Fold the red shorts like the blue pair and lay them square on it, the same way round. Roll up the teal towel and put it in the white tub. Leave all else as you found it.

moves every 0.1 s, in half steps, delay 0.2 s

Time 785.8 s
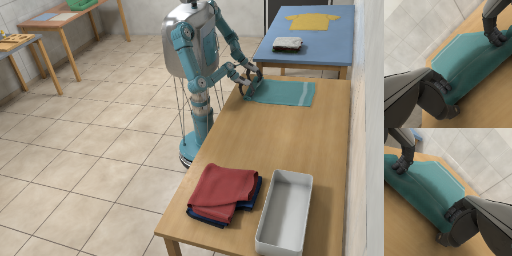C536 R553791726507600497592493461040t515519625i521574625m504574625e477740683 L572791768508600496408508539040t515481624i521427625m504426625e543742854

R504506497500500500500e506496497 L504508499
R506506497i500496500m500496500 L506508499500500500500t500495500
R504506497500500500500t500505500i500496500m500495500 L504508499t500496500i500503500m500505500
R504506497500500500500t500505500i500496500m500496500 L504508499500500500500t500496500i500503500m500504500
R504506497500500498500m500496501 L504508499m500504500
R504506497500500498500t500505499i500496500m500496500 L504508499500500500500t500496500i500502501m500504501
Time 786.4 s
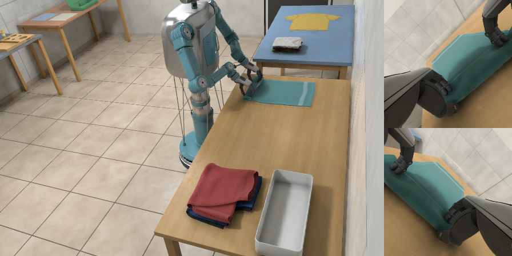C536 R554791726508600496592491461028t515526625i521569625m504569625e478739682 L573791768509600496408510539029t515476624i521432625m504431625e543742853

R504506497500500498500t500505500i500496501m500496501 L504508499500500498500t500496500i500502501m500504501
R504506497500500498500m500496500 L504508499500500498500t500495500i500502501m500504501
R506508497497500496500t500505500i500495500m500496500 L506510499499500496500t500495500i500504500m500505500
R506508497497500496500t499507499i500493499m500495500 L506510499499500496500t500495500i500504500m500505500
R504508497497500494500t499503499 L504510499499500494500t500494500i500504500m500505500
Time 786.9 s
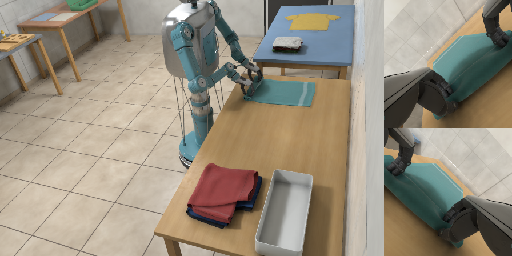C536 R556790725512599496591488462019t516529625i521564626m504563625e478739682 L574791767512599495409513539020t515472625i521437625m504437625e543742853

R504508497497500493500i500494500m500495500 L504510499499500492500t500499499i501504500m500504500
R504508497496500491500i500494500m500495500 L506510499496500491500t500499499i501505500m500505500
R504510497497500493500i500494500m500495500 L504510501497500493500i500505500m500505500
Rt500504499i500492499m500495500 L502510502i500505500m500505500
Rt500504499i500492499m501494500 Lt500498500i500506500m500505500
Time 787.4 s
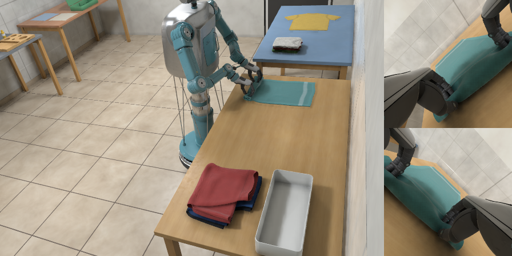C536 R557790725519598492590480462015t515528625i521558626m504558625e477740683 L576791767519598491410521538015t515473625i521442626m504443625e542743854

Ri500496498m501499499 L502512502i500507500m501500500
R500510498t501518495i499488495m501495497 Lt500496499i500504499m501502499
Rt502531490i498481491m500491495 Lt501482495i499511495m501506497
Rt503539484i498476488m500488494 Lt503470490i498519491m500510495
Lt504463485i498524488m500513494
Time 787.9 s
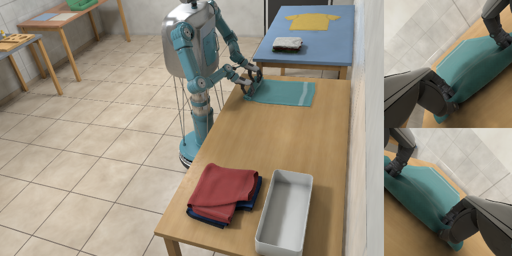C536 R557790725520598492590478462013t516527625i521555626m504556625e476740683 L576790767521597491410522538015t515474625i521445627m504445626e542743854

Ri493481490
Ri496479489m502489495
Ri497478489m502488495 Lt506466485i498522489
Rt503534485i496477489 L501510504503498504500t507465485m502510495
R497502496502500510500 L501504504506500509500e514494497
R499494494505500517500i497476488m502488494 L501496504509500515500i498522489m502511495
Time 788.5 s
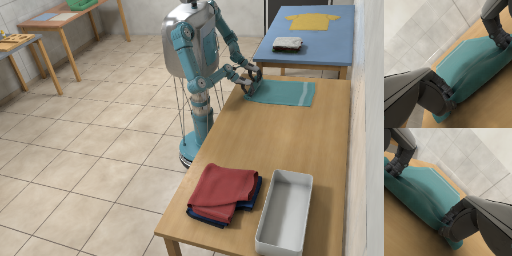C536 R557790725520598492590478462005t516533624i522552625m504554625e476740683 L576790766521597491410523538006t512470624i520448625m503449624e542743854

R499490496508502521500t503536484m502487494 L501490504510500519500t507464485
R498484498508502521500i496476488 L498484502508500521500
R496482499508500523500 L499482504511500524500t507463484i498522489
R494482501509500527500 L496482503511500526500t507462484m503511495
R496482501511500528500t503537483i496476488e529484494 L494482503511500528500
